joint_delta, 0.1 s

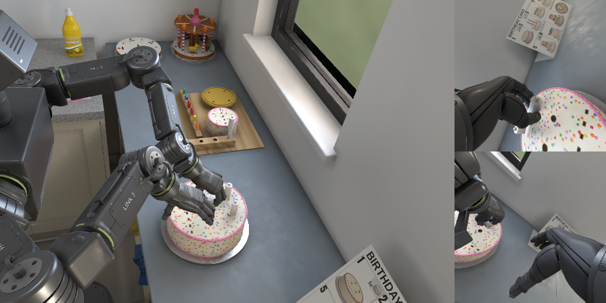R joints 133 56 -114 128 80 -73 73, 462 -182 1181, 0 0 -100, 100 0 0, 81, tips 13 -10 103, 18 89 104, 3 90 105, -11 90 102, -24 88 86. L joints 103 15 -105 100 57 -67 67, 544 -46 1070, 14 14 -98, -90 43 -6, 16, tips 13 -24 104, 20 -53 105, 6 -53 105, -9 -35 48, -18 -35 43. Torso joints 782. Base. Camera 371 -753 1909, 20 72 -67, 98 -16 12

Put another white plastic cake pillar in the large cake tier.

R499500499500499500501500 L479561541513529557522485t501493498i500503499m499503499r500500500l500500500 B500500500
